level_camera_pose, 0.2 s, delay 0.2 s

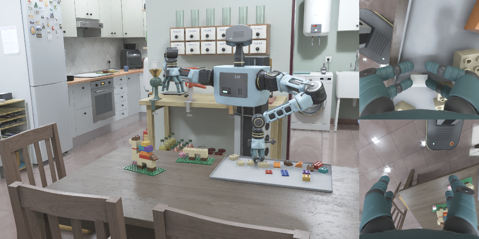R -48 275 2185, 0 100 0, 74 0 -67, 112, tips 19 -66 131, 19 66 131, -19 66 131, -19 -66 131. L 384 612 1764, 0 100 0, -7 0 -100, 16, tips 19 16 107, 19 -16 107, -19 -19 108, -19 19 108. Camera 609, 0 21 98, 100 2 0
R488569796500600500574500433112t500500500i500500500m500500500r500500500 L596653691500600500493500400016t500500500i500500500m500500500r500500500

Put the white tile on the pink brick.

L594653692500600500493500400016i500499500m500503499r500496499
